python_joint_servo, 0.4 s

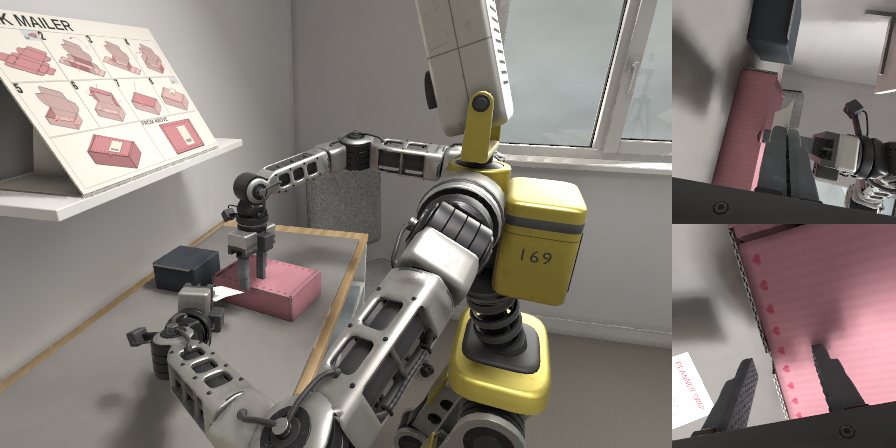R joints 95 1 -103 68 -79 76 67, 484 57 90, 1 8 -100, -3 -100 -8, 50. L joints 25 65 -41 100 -29 36 -6, 484 204 122, 47 -87 -17, 0 -19 98, 0. Torso joints 432. Base. Camera -8 721 543, 37 -85 -37, -92 -40 1
right.servo_j([1.651, 0.021, -1.796, 1.187, -1.381, 1.321, 1.172])
right.gripper.move(0.050)
left.servo_j([0.438, 1.140, -0.708, 1.737, -0.514, 0.628, -0.110])
left.gripper.move(0.000)
torso.move(0.432)
base.move(0.000, 0.000, 0.000)

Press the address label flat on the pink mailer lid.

right.servo_j([1.717, 0.220, -1.767, 1.375, -1.361, 1.352, 1.150])
right.gripper.move(0.003)
left.servo_j([0.518, 1.075, -0.823, 1.825, -0.631, 0.475, -0.009])
